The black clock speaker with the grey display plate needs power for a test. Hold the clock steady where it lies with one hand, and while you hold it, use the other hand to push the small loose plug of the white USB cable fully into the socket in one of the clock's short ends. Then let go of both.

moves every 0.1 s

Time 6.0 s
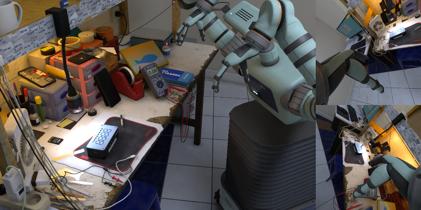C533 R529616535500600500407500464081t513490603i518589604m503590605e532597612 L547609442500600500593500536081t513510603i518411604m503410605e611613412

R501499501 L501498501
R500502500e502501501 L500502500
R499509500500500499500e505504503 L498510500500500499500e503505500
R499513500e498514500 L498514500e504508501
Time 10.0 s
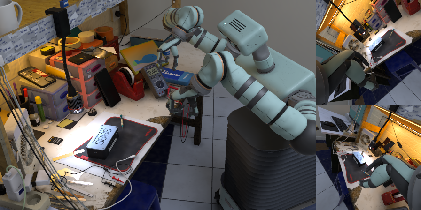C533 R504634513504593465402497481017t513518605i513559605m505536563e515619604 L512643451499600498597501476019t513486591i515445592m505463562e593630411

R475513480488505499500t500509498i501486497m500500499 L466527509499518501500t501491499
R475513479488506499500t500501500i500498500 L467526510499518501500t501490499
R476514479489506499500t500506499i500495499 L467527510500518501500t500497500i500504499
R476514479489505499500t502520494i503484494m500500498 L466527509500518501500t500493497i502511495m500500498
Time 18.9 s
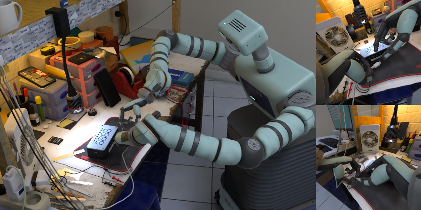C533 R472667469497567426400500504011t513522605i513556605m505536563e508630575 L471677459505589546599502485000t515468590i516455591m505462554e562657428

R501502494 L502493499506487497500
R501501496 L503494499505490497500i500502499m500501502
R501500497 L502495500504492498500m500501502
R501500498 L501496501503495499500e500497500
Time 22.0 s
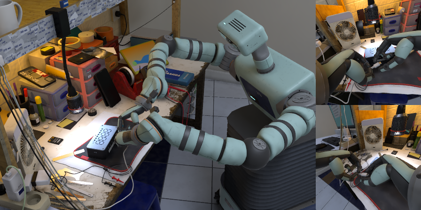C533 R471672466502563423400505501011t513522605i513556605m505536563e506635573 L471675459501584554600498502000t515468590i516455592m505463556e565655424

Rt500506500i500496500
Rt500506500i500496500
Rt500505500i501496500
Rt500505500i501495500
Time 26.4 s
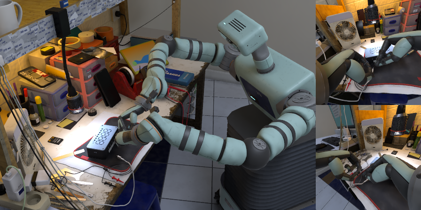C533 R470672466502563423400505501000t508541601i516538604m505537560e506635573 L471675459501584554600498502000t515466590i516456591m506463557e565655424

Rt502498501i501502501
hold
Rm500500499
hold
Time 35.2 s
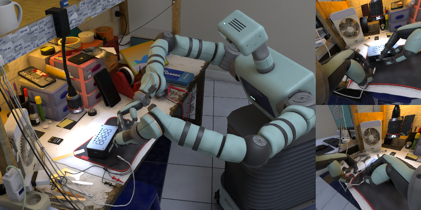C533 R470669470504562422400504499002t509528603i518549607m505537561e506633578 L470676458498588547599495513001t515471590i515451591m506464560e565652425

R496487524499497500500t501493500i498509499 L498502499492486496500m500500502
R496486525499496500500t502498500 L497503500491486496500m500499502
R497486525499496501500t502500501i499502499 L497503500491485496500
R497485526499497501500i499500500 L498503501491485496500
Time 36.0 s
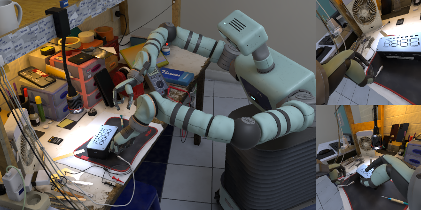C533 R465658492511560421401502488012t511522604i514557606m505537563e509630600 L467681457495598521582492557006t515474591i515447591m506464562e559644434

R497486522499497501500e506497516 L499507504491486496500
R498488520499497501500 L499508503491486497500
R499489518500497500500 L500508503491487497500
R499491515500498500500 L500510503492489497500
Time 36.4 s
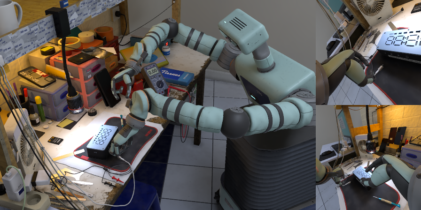C533 R464653501514559421401501484012t512522604i513556605m505537563e512629608 L466685458498600506568497574006t515474591i515447591m506464562e553642444

R498491513499498501500 L499511503494490497500
R499492511 L501513502496493498500
R500494509500499500500 L502514501
R501495506500499500500 L502511499
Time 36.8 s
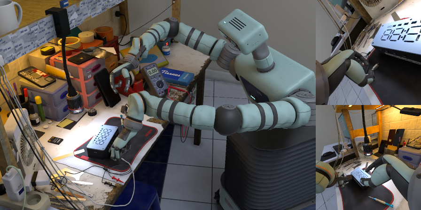C533 R462650507515559420402500481012t512522604i513556605m505537563e513629613 L465692459500600500560500580006t515474591i515447591m506464562e550645450

R501496503500499500500 L502507499500500500500
R501497502
hold
hold
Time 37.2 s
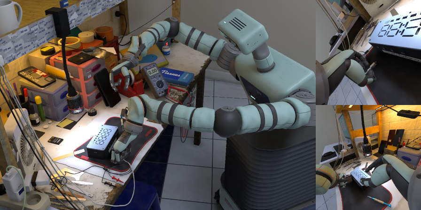C533 R462649508516559421402500481012t512522604i513556605m505537563e514630614 L465694459501600500559500580006t515474591i515447591m506464562e550646450

hold
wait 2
R502498498
hold
R502499498
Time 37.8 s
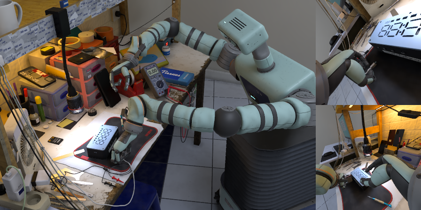C533 R462649508516559421402500481012t512522604i513556605m505537563e513630613 L465694459500600500559500580006t515474591i515447591m506464562e550646450

R502499499
hold
hold
L503500500
L503501500
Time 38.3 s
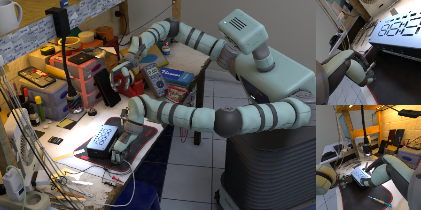C533 R462649508516559421402500481012t512522604i513556605m505537563e513630613 L465694459500600500560500580006t515474591i515447591m506464562e550646450

L503500500
L503500500t500497500i500502500
Lt500495500i501505500
L502500499
Li501504501
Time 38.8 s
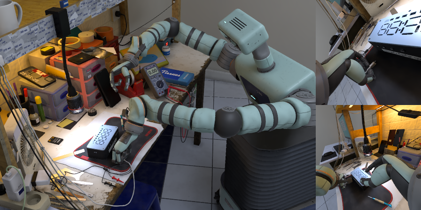C533 R463649508516559421402500481012t512522604i513556605m505537563e513630613 L466694459500600500559500580001t515470591i516450591m506464562e550647450

Lt500498500i500504501
Lt500498500i500504501
Lt500497500i500505500
L502501501t500501500i500501500
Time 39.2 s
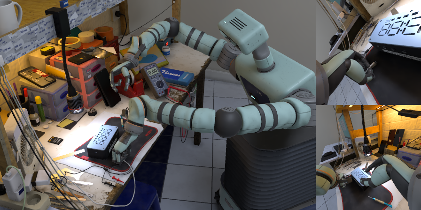C533 R462650508516559421402500481012t512522604i513556605m505537563e513630613 L466694459500600500559500580000t515469591i516454592m506464562e550647450

Lt500498498i500502498m500500499
L502500501t500497498i500503498m500500497
hold
Lm500500497
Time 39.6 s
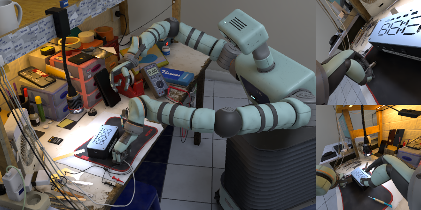C533 R462650508516559421402500481012t512522604i513556605m505537563e513630613 L465694459500600500559500580000t515468590i516454591m506463560e550647450

Lm500500497
hold
Lm500500497
hold
Re501493495
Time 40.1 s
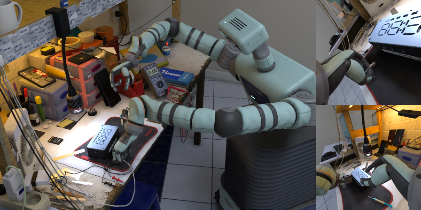C533 R462649508516559421402500481012t512522604i513556605m505537563e513630613 L466694459500600500559500580000t515468590i516454591m506463556e550647450

Re504485494 Lm500499498
R502498499e504484493
Re504484492
Re504485491
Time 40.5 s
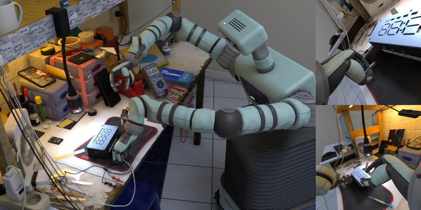C533 R463649507516558420402500480012t512522604i513556605m505537563e516622612 L466694459500600500559500580000t515468590i516454591m506462554e550647450

hold
hold
hold
hold
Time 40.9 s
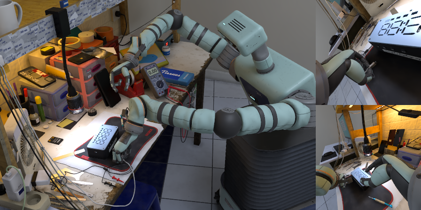C533 R463649508516559421402500481012t512522604i513556605m505537563e517620611 L466694459500600500559500580000t515468590i516454591m506462554e550647449

R502499497500500501500t501501500i500499500 L502497500t501496498i501504499
R503500495500499502500t501505499i500494498m500500498 L502494500500501501500m500500499
R504501493499499502500t501500500i500499500m500500499 L502488499500502502500t501495498
R505501490499499503500t500503499i500497499 L503484499501503503500
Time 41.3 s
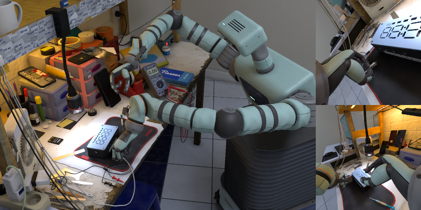C533 R463650505515558420402498480008t513524604i513553605m505537561e517620610 L465691459498600500561501579000t515468590i516455592m506462553e551646448

R506502487499499504500t501506499i501494499m500500497 L505481499501506505500i500504498
R507503485498498505500 L506480500501508507500
R507504482498498506500t499498501i499503501m500500502e492505486 L507482500502510508500
R507505480498498506500m500500502 L507484500502511509500
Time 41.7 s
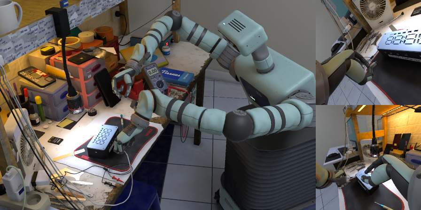C533 R465652498513557419403489477004t513527603i513550605m505537561e515619606 L467684459487599503571507570000t515467590i516455592m506462553e555642440

R508506479498498506500t499496501 L507485500502510509500
R507505480497498507500m500500501 L508486500502510509500
R507505480497497507500 L508487500502511509500
R507505480497497506500 L508487500502511509500
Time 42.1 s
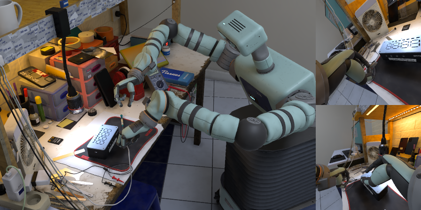C533 R468655489511556418406479474008t513525604i513554605m506537562e510627601 L470678459474596508580517558000t515467590i516455592m506462553e563642429

R507504479497498506500 L508486500502511509500
R507504480497498507500 L508486500502511509500
R507505481497498507500 L507487500502511509500
R506505483497498506500 L507488501502510509500
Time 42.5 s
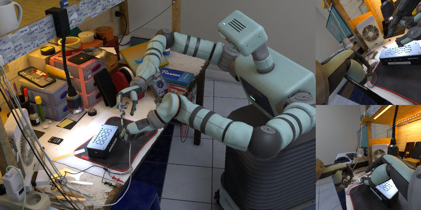C533 R470658480508553416409469472008t513525604i513554605m506537562e506637596 L472672460463591516585527545000t515467590i516455592m506462553e570643421

R505503486498498505500 L506489501502509508500
R504502488498499504500e496510488 L505490500502508506500e510502492
R504501491e497508489 L504492500501506505500
R503501495499499502500 L503494500501504504500
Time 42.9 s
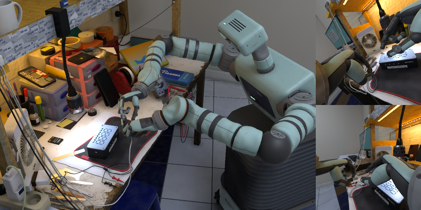C533 R472659475507552415411464471008t513525604i513554605m506537562e504641592 L474669460456587522587534536000t515467590i516455592m506462553e575644417

R502500497 L502497501
R501498499
hold
hold
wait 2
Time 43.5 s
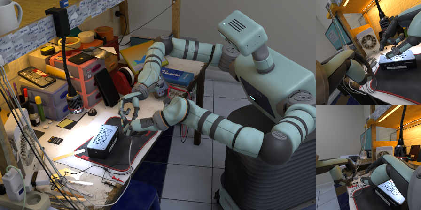C533 R472660474507551414412463471008t513525604i513554605m506537562e504643591 L474669460456587523587535535000t515467590i516455592m506462553e576644416

R500499502 L501499500
hold
hold
R502498501
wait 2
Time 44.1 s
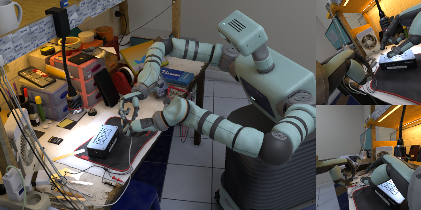C533 R472660474507551414412463471008t513525604i513554605m506537562e504643591 L474669460456587523587535535000t515467590i516455592m506462553e576644416

R501500498
R502501496500501499500 Li501505497
R503503493500502499500
R503505490500502498500
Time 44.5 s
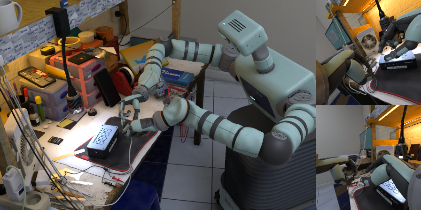C533 R472661472506551414411464472008t513525604i513554605m506537562e504644589 L474669460456587523587535535000t515467590i516455591m506462553e576644416

R504506487500502498500
R504506487500502499500
R503504489
R503502491
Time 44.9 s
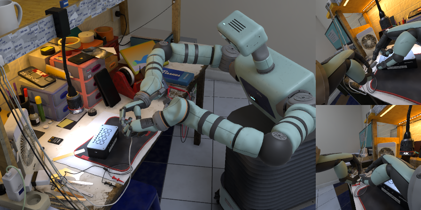C533 R473664466505551414410466474008t513525604i513554605m506537562e503647584 L474669460456587523587535535000t515468590i516455591m506462553e576644416

R502501494
R502500496
hold
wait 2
Rt500504500i500495500
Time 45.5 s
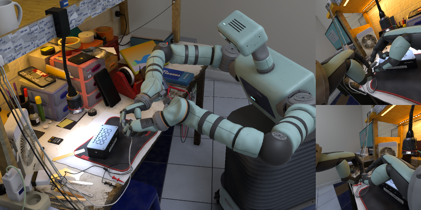C533 R474665464505551414410466474008t513525604i513554605m506537562e503648582 L474669460456587523587535535000t515468590i516455591m506462553e576644416

hold
Rt500504500i501495500
Rt500503500i501495500
Rt500503500i501495500
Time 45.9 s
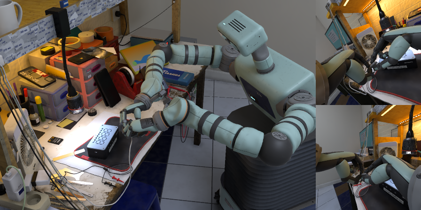C533 R474665464505551414410466474001t513529604i514548606m506537562e503648582 L474669460456587523587535536000t515468590i516455591m506462553e576644416

Rt500503500i500495500
Rt500504500i500498500
Rt500502499i500496498
Rt501505498i502492497m500500498
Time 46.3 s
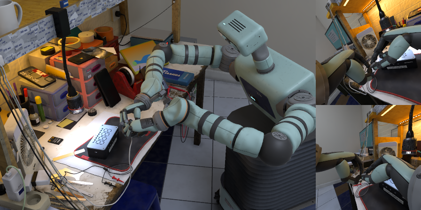C533 R474665465505551414410466474000t513531605i513546606m506537562e503648582 L474669460456587523587535535000t515468590i516455591m506462553e576644416

Rt501507497i502491496m500500497
R501499501
Ri501492497m500500497
Rm500500497
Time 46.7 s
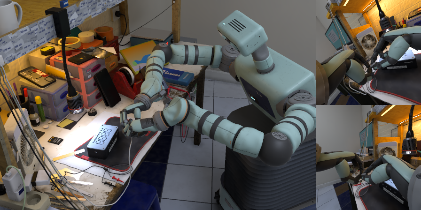C533 R474665465505551414410466474000t513531604i514545605m506537559e503648582 L474669460456587523587535535000t515468590i516455591m506462553e576644416

hold
Rm500500497
Lt500498499i500502499
Lt500499500i500501500
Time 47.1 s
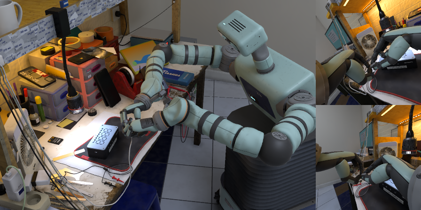C533 R474665465505551414410466474000t513531604i514545605m506537556e503648582 L474669460456587523587535535000t515468590i516455591m506462553e576644416

Rm500500498 Lt500501500i500499500
Lt500502500i500498500
Lt500502499i500497499
Rm500501499 Lt500503500
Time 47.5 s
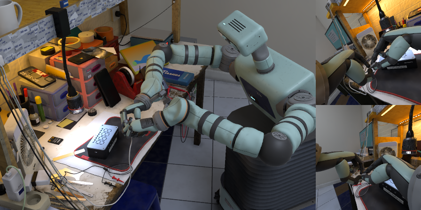C533 R474665465505551414410466474000t513531604i514545605m506537554e503648582 L474669460456587523587535535000t515470591i516453592m506462553e576644416

Lt500506500i499494500m500501503
Lt500505500m500501506
Lt500502500i499496501m500501506
Lm499500505
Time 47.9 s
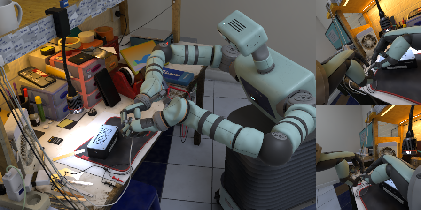C533 R474665465505551414410466474000t513531604i514545605m506538553e503648582 L474669460456587523587535535007t514475590i515448591m506464557e576644416

Li500499500m499500504
hold
Lm500500502
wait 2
L500499501500501497500
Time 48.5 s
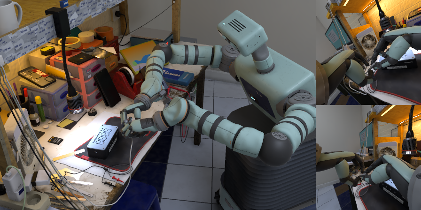C533 R474665465505551414410466474000t513531604i514545605m506538553e503648582 L474669460456587523587535535007t514475591i515446592m505464562e576644416

L500499501501503494500
L500499501502505490500
L501499501503506487500
L501498501503506486500
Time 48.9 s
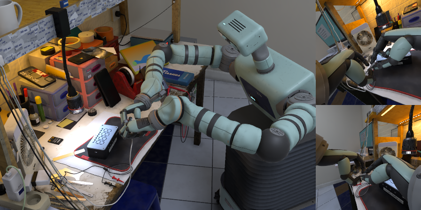C533 R474665465505551414410466474000t513531604i514545605m506538553e503648582 L474669460471591528593521530007t514474591i515446592m505464562e574642418

L500499500503506485500
L500499501503507485500
L501499501503507485500
L501498501503507485500
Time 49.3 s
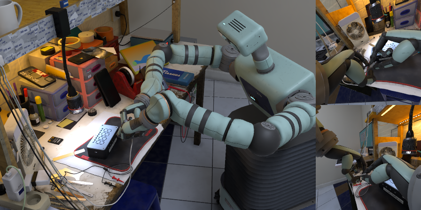C533 R474665465505551414410466474000t513531604i514545605m506538553e503648582 L474670460496594535598497521007t514474591i515446592m505464562e568641423

L501498502503507485500
L501499501503507485500
L501499501503506486500
L501498501503506488500
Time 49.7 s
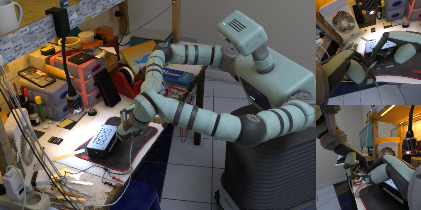C533 R474665465505551414410466474000t513531604i514545605m506538553e503648582 L475670460521590539596474509007t514474591i515446592m505464562e560640433

L501498501502505489500
L501499501501503492500
L502499501501502495500
hold
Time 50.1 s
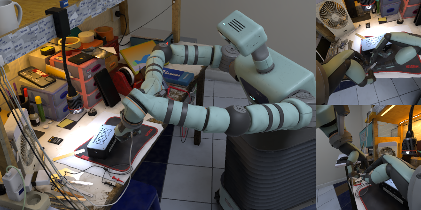C533 R474665465505551414410466474000t513531604i514545605m506538553e503648582 L475669460535585540592461503007t514474591i515446592m505464562e554640444

hold
hold
hold
L504499501
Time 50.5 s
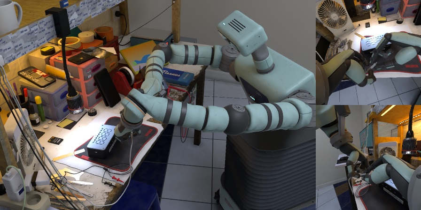C533 R474665465505551414410466474000t513531604i514545605m506538553e503648582 L475670460535585540592461503007t514474591i515446592m505464562e554640444

L505499501
hold
hold
hold
